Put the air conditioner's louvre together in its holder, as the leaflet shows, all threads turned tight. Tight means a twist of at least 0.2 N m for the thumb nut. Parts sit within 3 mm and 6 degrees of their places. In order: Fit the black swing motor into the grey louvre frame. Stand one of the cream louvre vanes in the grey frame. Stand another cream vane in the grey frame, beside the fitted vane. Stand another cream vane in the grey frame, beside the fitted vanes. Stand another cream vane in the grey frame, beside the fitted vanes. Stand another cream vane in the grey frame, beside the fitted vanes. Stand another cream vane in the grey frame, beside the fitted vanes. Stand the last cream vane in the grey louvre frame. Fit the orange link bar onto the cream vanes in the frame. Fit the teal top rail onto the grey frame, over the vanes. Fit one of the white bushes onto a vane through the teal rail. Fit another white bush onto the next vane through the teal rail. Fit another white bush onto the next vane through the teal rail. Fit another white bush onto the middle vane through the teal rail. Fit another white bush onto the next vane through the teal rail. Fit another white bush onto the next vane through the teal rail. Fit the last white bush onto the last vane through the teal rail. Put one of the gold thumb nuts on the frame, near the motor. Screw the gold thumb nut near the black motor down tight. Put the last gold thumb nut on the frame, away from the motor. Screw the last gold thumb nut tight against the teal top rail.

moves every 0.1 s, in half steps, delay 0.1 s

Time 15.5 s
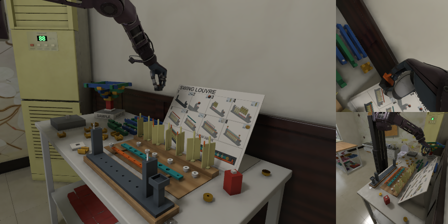C513 R484528487516598485557504582023t513520604i520556605m505556605r492535547l482535543e449453416

R472556370504452508500
R470558368504450506500e505510384
R469558372502450506500e496514396
R474548390502458504500e491514413
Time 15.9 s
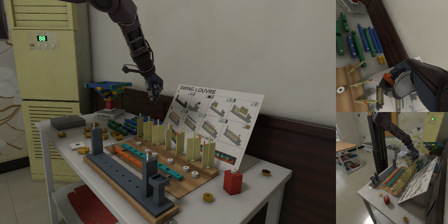C513 R479539463515599492528503596023t513520604i520556605m505556605r492535547l482535543e453455392

R479540409502466502500e486522425
R483534421504470500500e478540423
R479540415502468502500e465562412
R478544399502462502500
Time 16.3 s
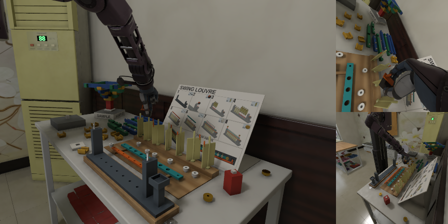C513 R475548443514599498503502600023t513520604i520556605m505556605r492535547l482535543e450460376

R475548382504454500500
R475552374506450498500
R473556372506450496500
R473558372504450496500
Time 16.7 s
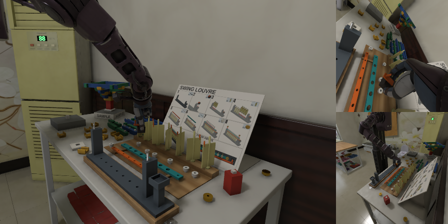C513 R471557421513599503475500597023t513520604i520556605m505556605r492535547l482535543e442471360

R473558374504450496500
R475556378504452496500
R478550399504460496500e474548498
R484540429502472496500e476546505
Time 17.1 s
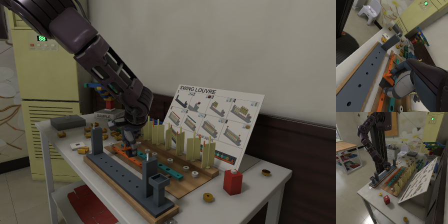C513 R467569397513599511445497584023t513520604i520556605m505556605r492535547l482535543e436477354

R488528459500484498500e484536507
R495516486
R498510498
hold
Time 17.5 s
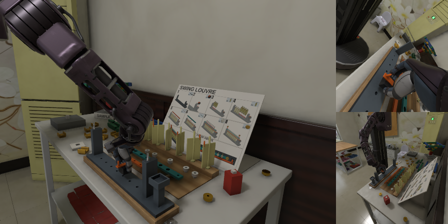C513 R464575386512598515434497576023t513520604i520556605m505556605r492535547l482535543e432484355

hold
hold
Re494506500
hold
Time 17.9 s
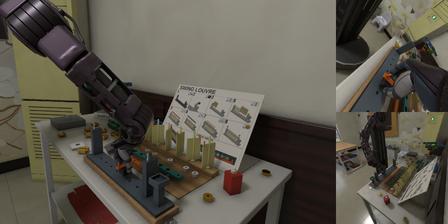C513 R465576386512598514434497575023t513520604i520556605m505556605r492535547l482535543e432485356

hold
hold
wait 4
R498500502
hold
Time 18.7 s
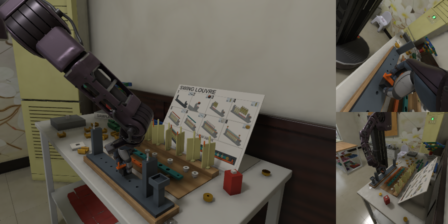C513 R465576386512598514435497576023t513520604i520556605m505556605r492535547l482535543e431486356

hold
R498498502
hold
R498502502
R498506502
R498508502
R498510500
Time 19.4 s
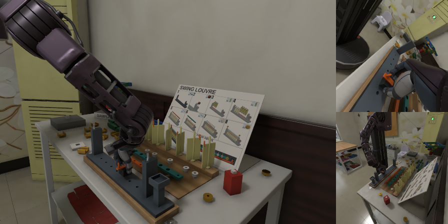C513 R465576387512598514434497575023t513520604i520556605m505556605r492535547l482535543e431486356

R498510500
R498510502
R498510502
R498510500
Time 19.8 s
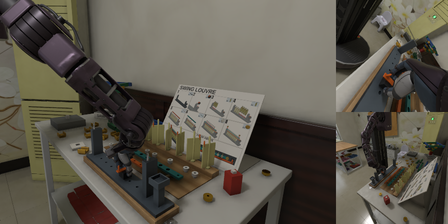C513 R465579387512598514434497575023t513520604i520556605m505556605r492535547l482535543e431489358

hold
R498502502
R498498502
hold
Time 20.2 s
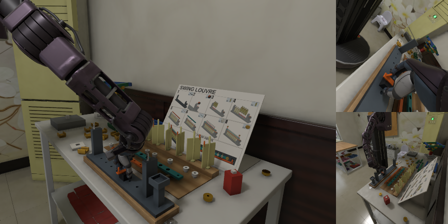C513 R465580386513598514435497576023t512520604i520556605m505556605r492535547l482535543e431490360

hold
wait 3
Rt501508499i500495499m500497499
Rt500499500i500499500m500499500
R500500500t500498500i500502500m500502500
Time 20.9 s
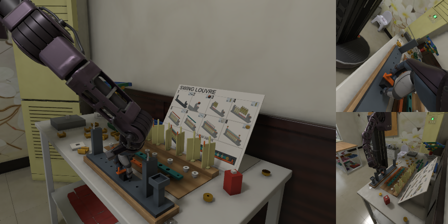C513 R465580387512598514435497576024t512519605i520556606m505556605r492535547l482535543e431490359

R500500500t500496500i500504500m500504500
Rt500491500i500513500m500511500r500500501l500500501
Rt500488499i500515499m500514500r500499505l501498502
Rt500491499i500511499m500510500r500499504l500499504
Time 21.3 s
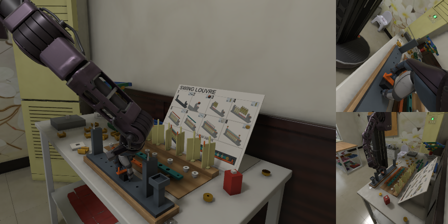C513 R465580386512598514434497575038t512513605i520564606m505564605r492535548l482535543e431490360

Rt500496500i500505500m500505500l500499503
Rr500500502
Rl500500501
R498498502r500500502l500500501
Rr500500502l500500501e492510500
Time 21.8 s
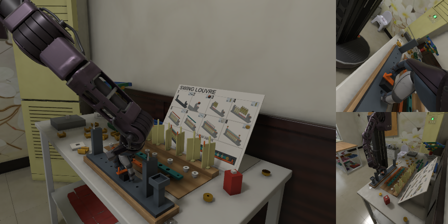C513 R465580386512598514434497576052t512507604i520572606m505571605r492534552l482533547e431490360

Rl500500501e484516497
Rr500500502l501500503e482520499
R498498502500498500500e484518503
Rl500500501e484518505
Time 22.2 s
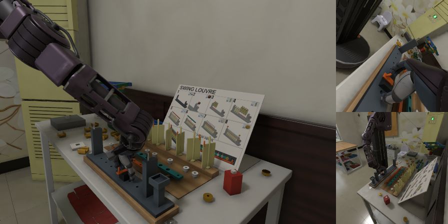C513 R465580387512598514434497575052t512507605i520572606m505571605r492534555l482533549e429492359

Re482522505
Re482520507
Rl501500500e481520509
Re485518509
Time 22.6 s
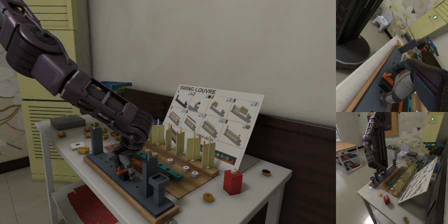C513 R465580387512598514434497575052t512507605i520572606m505571605r492534555l482533550e425496360

hold
R498498502
hold
R498496500
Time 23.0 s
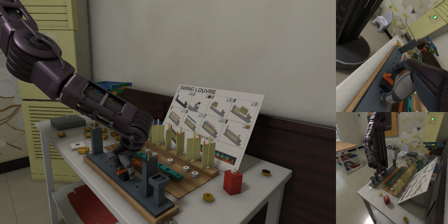C513 R465580387512598514434497575052t512507605i520572606m505571605r492534555l483533550e424499361

R498490502
R498480502
R498470502
R498462502500506500500e486490469
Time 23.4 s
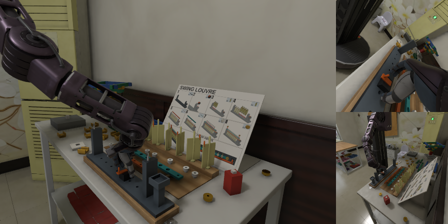C513 R465577387513598514434498575052t512507605i520572606m505571605r492534555l483533550e423498359

R498460502502518502500e480490463
R498466502504538506500
R498476502505562510500
R500484500505582514500
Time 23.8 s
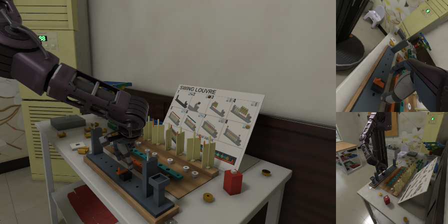C513 R465571387512598513448495585052t512507605i520572606m505571605r492534555l483533550e419496351

R498490500507590514500
R498492502507594514500
R498492504505596514500e447488455
R500492502503592512500e460478458
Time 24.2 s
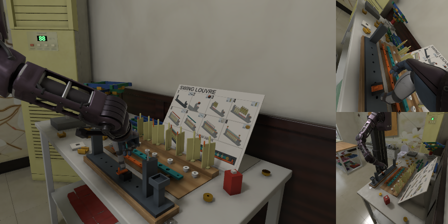C513 R465569386510599510508489599052t512507605i520572606m505571605r492534555l483533550e408496342

R502492502503578510500e480470465
R500494502504568508500e494470474
R500496504504560508500e485490485
R498494508504558506500e448536505
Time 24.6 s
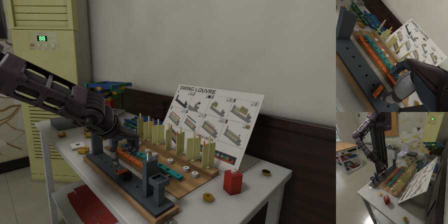C513 R465567386507599507557490582052t512507605i520572606m505571605r492534555l483533550e403490334

R500494508504560506500e414576531
R500494502500566506500
R502494500500576508500
R502494500500586508500
